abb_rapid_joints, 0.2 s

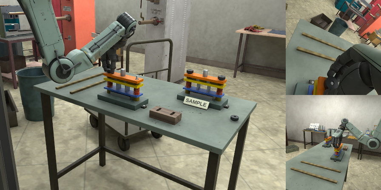R joints -23 6 117 41 -113 -65, 379 264 150, 0 0 -100, -32 95 0, 27, tips 20 32 149, 31 79 151, 8 77 151, -13 48 80. Torso joints 708. Base. Camera 218 -998 507, 24 90 -36, 97 -24 4
MoveAbsJ [-23.2,6.3,117.4,41.0,-113.4,-64.9], vmax, fine, tool0;
g_MoveTo 27.2;
Set_thumb [19.6,31.8,149.2];
Set_index [30.6,78.8,150.7];
Set_middle [8.3,77.2,150.8];
Set_ring [-13.4,48.1,79.7];
Set_torso [707.8];
Set_base [0.0,0.0,0.0];

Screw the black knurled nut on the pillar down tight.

MoveAbsJ [-23.2,6.2,117.4,41.0,-113.4,-65.0], vmax, fine, tool0;
g_MoveTo 8.9;
Set_thumb [21.5,58.8,140.2];
Set_index [28.6,61.8,145.7];
Set_middle [7.4,65.3,144.8];
Set_ring [-13.3,48.1,75.7];
Set_base [0.1,0.0,0.0];
